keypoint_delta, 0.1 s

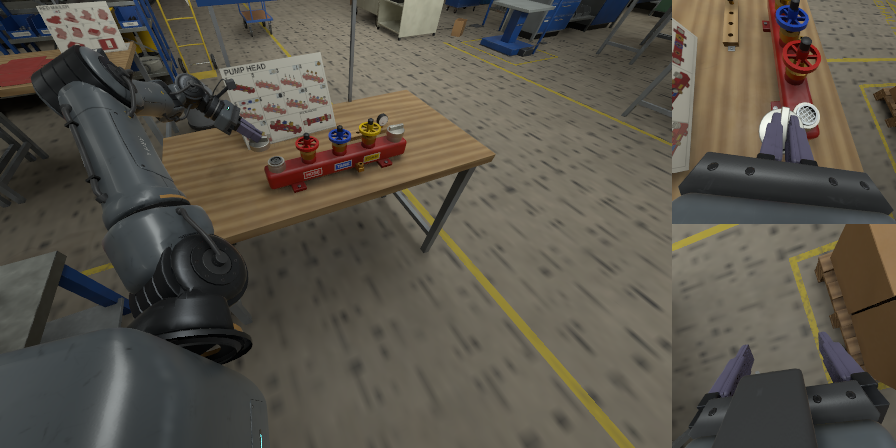R 239 747 -238, 46 88 13, 26 0 -96, 94. L -260 439 718, 71 70 10, 13 0 -99, 11. Base. Head 75 52. Camera 1434, 0 78 62, 100 0 0

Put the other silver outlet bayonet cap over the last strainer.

R500500500 L509512501493500464507500442 B500500500 E500500
